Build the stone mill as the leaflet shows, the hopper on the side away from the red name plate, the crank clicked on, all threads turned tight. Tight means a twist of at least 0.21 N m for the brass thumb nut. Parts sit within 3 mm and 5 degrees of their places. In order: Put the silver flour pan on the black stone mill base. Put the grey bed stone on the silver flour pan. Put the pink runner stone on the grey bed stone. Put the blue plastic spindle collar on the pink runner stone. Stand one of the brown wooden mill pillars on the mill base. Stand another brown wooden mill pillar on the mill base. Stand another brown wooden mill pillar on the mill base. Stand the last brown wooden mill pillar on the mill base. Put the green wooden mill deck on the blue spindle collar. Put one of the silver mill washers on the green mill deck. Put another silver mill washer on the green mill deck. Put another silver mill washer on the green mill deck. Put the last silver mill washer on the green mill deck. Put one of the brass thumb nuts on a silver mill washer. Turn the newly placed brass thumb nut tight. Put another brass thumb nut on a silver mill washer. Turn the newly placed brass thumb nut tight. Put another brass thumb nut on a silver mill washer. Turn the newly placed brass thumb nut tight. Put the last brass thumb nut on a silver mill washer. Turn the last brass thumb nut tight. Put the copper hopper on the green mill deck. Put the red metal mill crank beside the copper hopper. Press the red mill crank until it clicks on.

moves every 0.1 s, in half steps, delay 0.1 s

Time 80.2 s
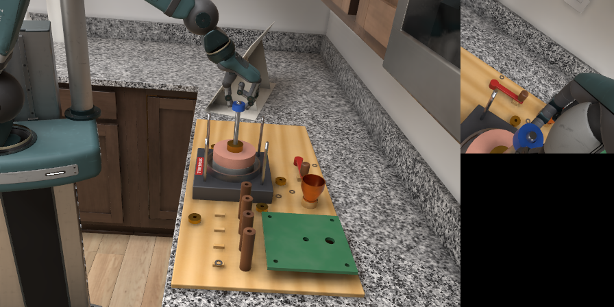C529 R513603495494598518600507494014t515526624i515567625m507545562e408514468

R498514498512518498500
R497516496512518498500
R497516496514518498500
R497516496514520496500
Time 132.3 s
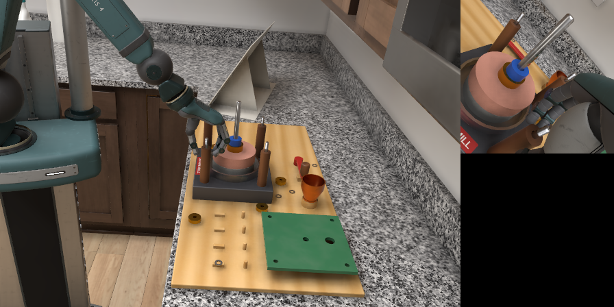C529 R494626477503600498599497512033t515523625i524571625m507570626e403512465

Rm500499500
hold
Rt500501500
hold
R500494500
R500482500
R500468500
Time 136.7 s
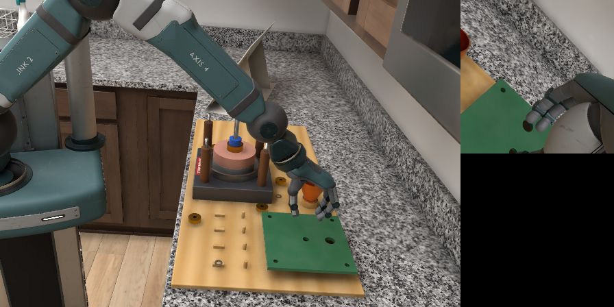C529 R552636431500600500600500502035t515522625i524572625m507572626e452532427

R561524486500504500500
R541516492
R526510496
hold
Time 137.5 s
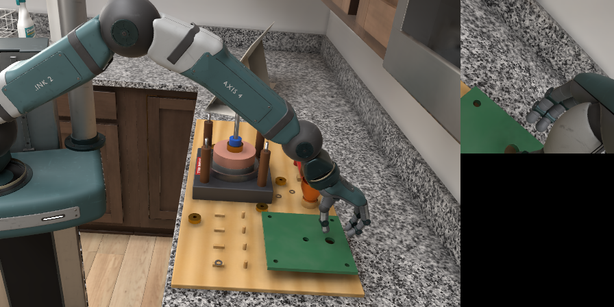C529 R567642429500600500600500499035t515522625i524572625m507572626e462544426

R516522500
R518530499
R514530498502502498500
R506526499
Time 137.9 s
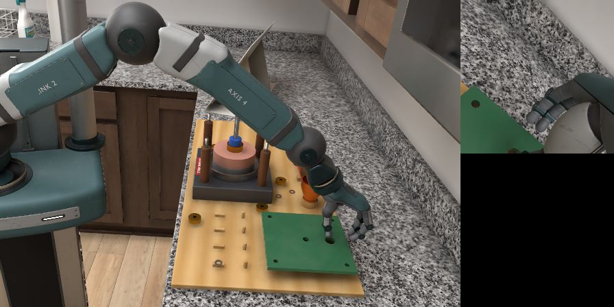C529 R570646429500600500600500499035t515522625i524572625m507572626e465548426

R502518500
R500510500
R500504500
hold
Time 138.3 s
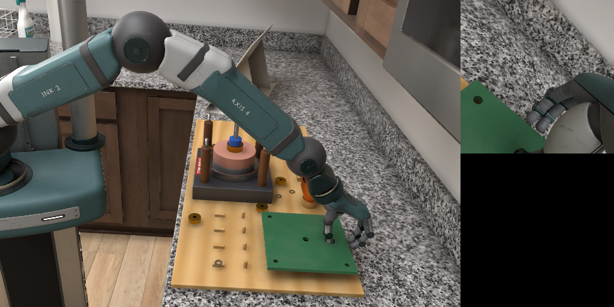C529 R571650428501600500600499498035t515522625i524572625m507572626e467550426

hold
Rt500506500i500495500m500494500
hold
Rt500506500i500495500m500494500
Rt500500499i500495500m500494500
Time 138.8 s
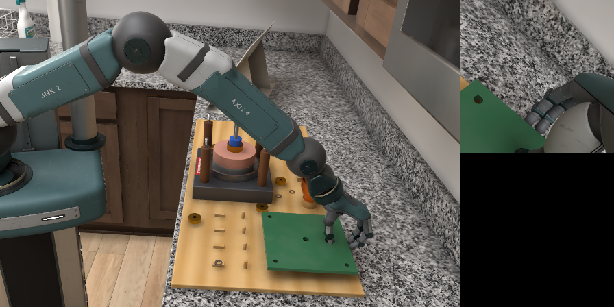C529 R571650428501600500600499499028t515525625i524568625m507568626e467550426

Rt500499500i500495500m500499500
Rt500501500i500499500m500498499
Rt501515496i499496498m499494497
Rt503528491i498490497m499488495
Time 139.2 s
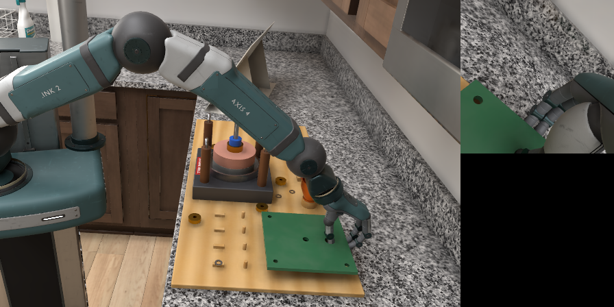C529 R571650428501600500600499499026t515524625i524564626m507565626e467550426

Rt504535486i497485495m499484493
hold
Ri498484494m499483492
hold
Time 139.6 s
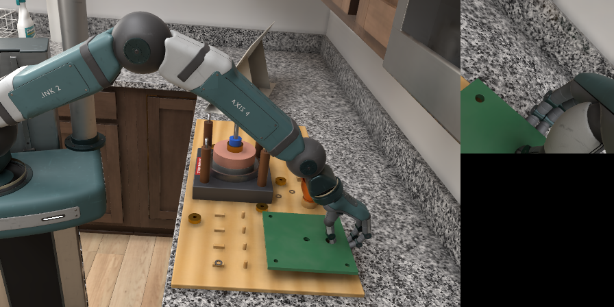C529 R571650428501600500600499499021t515528624i523565625m506565625e467550426

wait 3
R500498498
hold
hold
R498498500
hold
hold
R500490500
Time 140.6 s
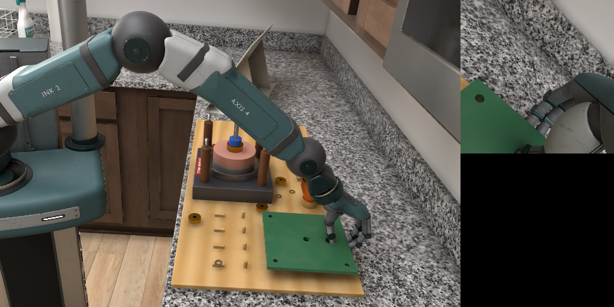C529 R570650428501600500600499498021t515528624i524564625m506564625e467550425

R500478500
R496458501
R488442504500498502500
R481420511t503533486i498486495m500485494
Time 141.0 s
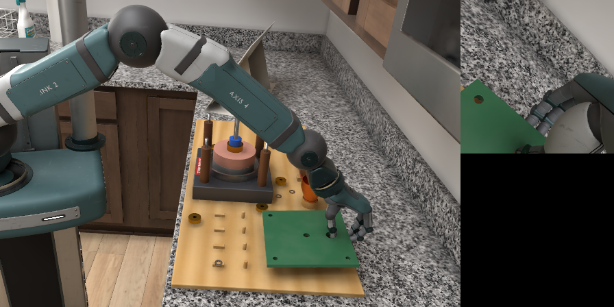C529 R570644428501600500600499499021t515528624i524564625m506564624e465548426

R472408515501498504500
R466400517501496504500
R463400520499496506500
R463402522501496506500
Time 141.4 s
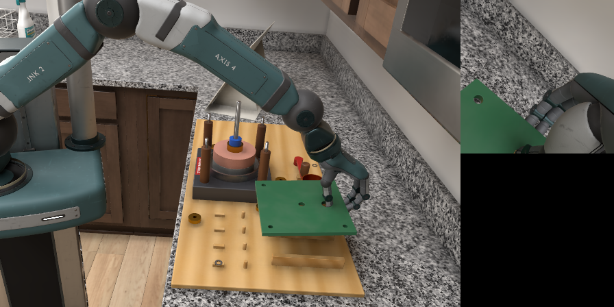C529 R565628431500600500600500500021t515528624i524564625m507564625e457537427

R461402522
R463406520501496504500
R465412520499496506500
R472426516
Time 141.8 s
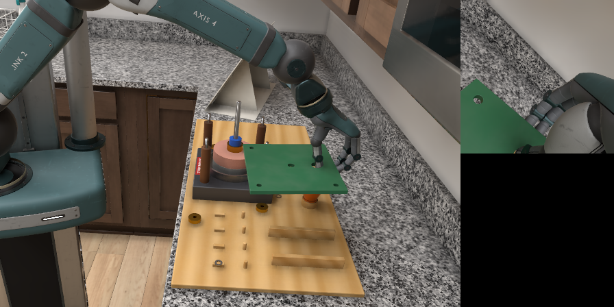C529 R556605436497600500600503503021t515528624i524564625m507564625e446527428

R478440514501498504500
R483458509
R489474506
R497488505
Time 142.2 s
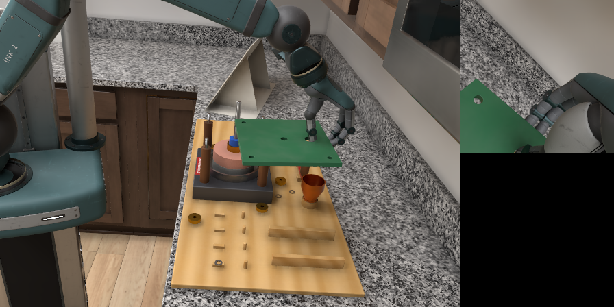C529 R552594438496600500600504504021t515528624i524564625m507564625e439523428

R500496502
hold
R498498498500500502500
R498498500
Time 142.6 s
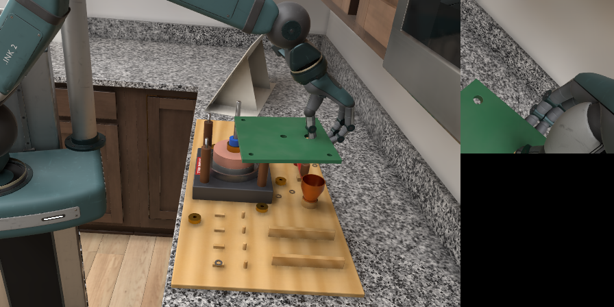C529 R552594439495600500600505505021t515528624i524564625m507564625e439522429

hold
hold
hold
B497500500
B489500500
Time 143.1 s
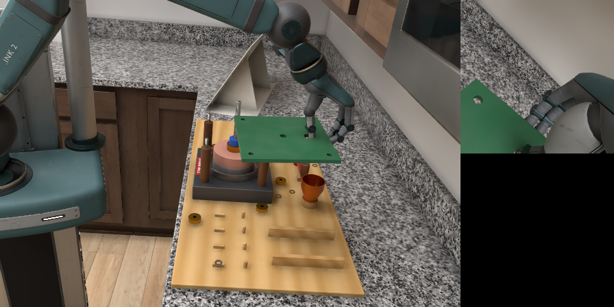C529 R552594439495600501600505504021t515528624i524564625m507564625e439522429

B477500500
B464500500
B453500501
B445500501
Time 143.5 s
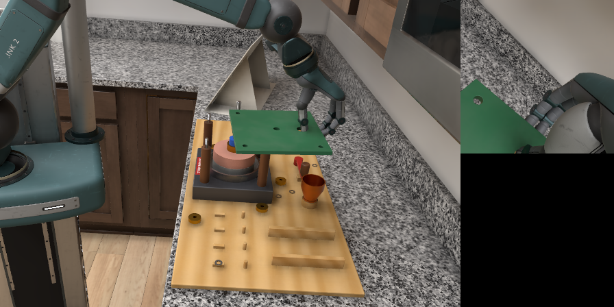C529 R548594449495600501600505504021t515528624i524564625m507564625e436522437

B439500501
B435500501
B433500501
B434500501
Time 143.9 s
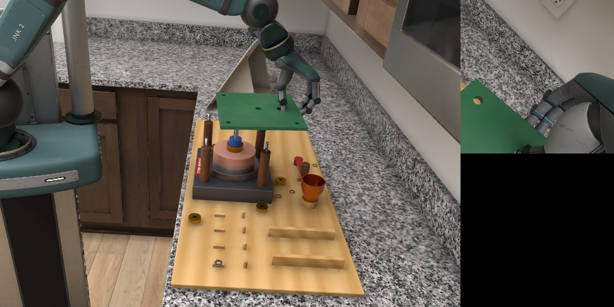C529 R540594475495600501600505505021t515528624i524564625m507564625e429522461

B438500501
B444500500
B452500500
B462500500
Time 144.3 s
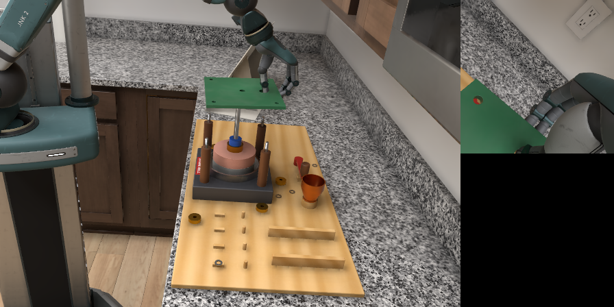C529 R533594499495600500600505505021t515528624i524564625m507564625e421522486

B474500501
B486500500
hold
hold
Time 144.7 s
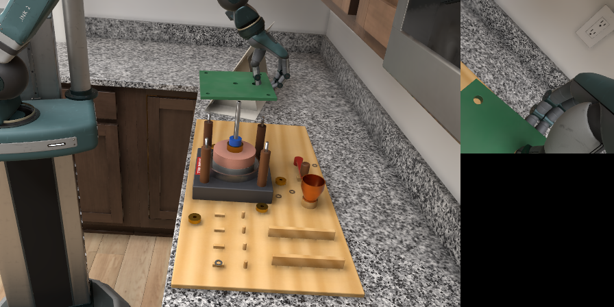C529 R530594509495600500600505505021t515528624i524564625m507564625e417522497

hold
hold
R500498498
R502500484500502502500
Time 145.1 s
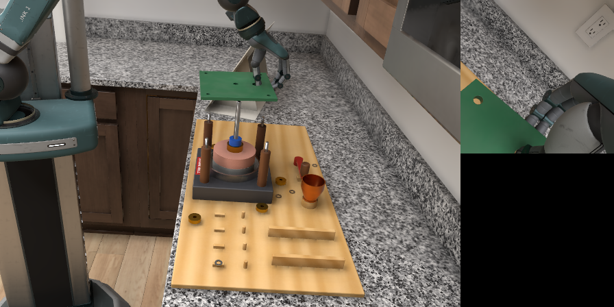C529 R530594508495600500600505505021t515528624i524564625m507564625e417522497

R505502469500506502500
R507506454500508502500
R508508446498508502500
R507506454498506502500
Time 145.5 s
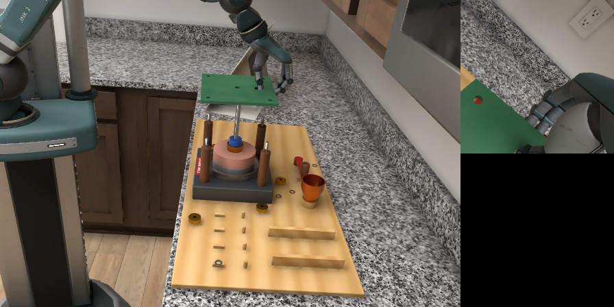C529 R531595501494600501600506500021t515528624i524564625m507564625e418523496

R503502469498504502500
R500498484
R499498494
hold
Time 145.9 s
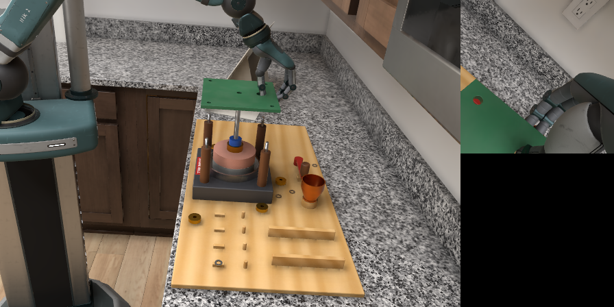C529 R532595495493600500600507498021t515528624i524564625m507564625e420524494

hold
Rt505534486
hold
hold
hold
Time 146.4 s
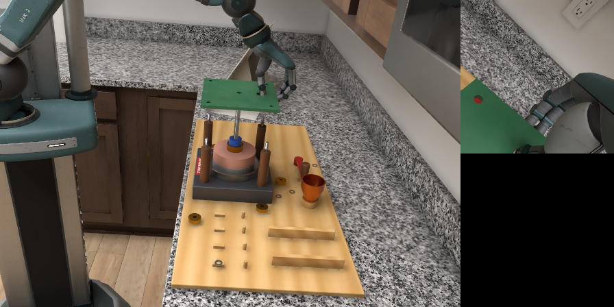C529 R532595495493600500600507498021t516528624i524564625m507564625e420524494

R500508498500502502500
R500516498
R500520498
R500516498
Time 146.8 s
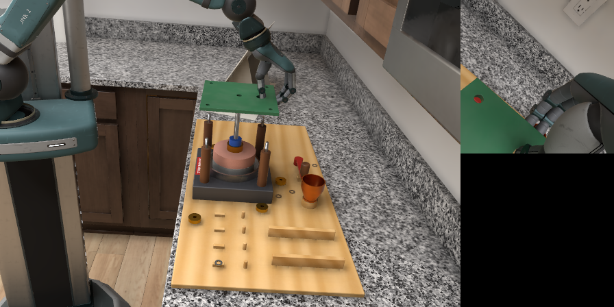C529 R532597495493600500600507497021t516528624i524564625m507564625e420524494

R498512498
R498510498
R500506500
hold
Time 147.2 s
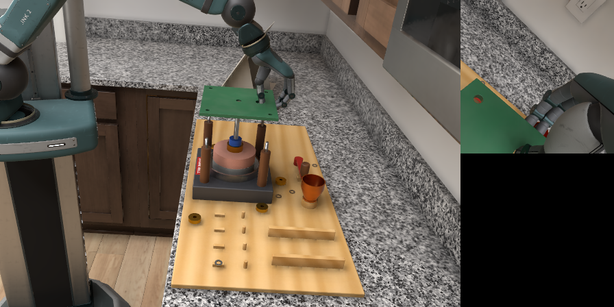C529 R532601495493600500600507497021t516528624i524564625m507564625e421525494

hold
hold
R498514500
R498530500
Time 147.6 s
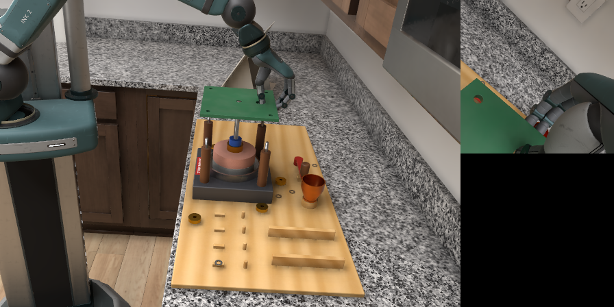C529 R532601495493600500600507498021t516528624i524564625m507564625e421525494

R500548500
R500556500
R498548498
R498528498
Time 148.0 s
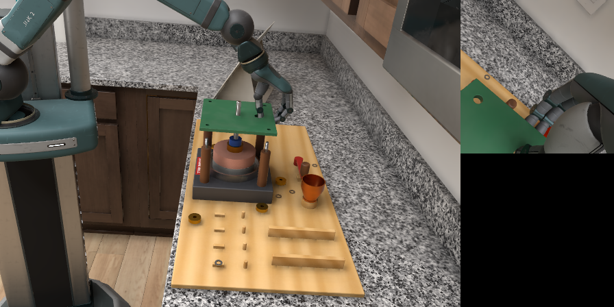C529 R532611495493600500600507498021t515528624i524564625m507564625e423527494

R498512500
hold
hold
hold
R500504498
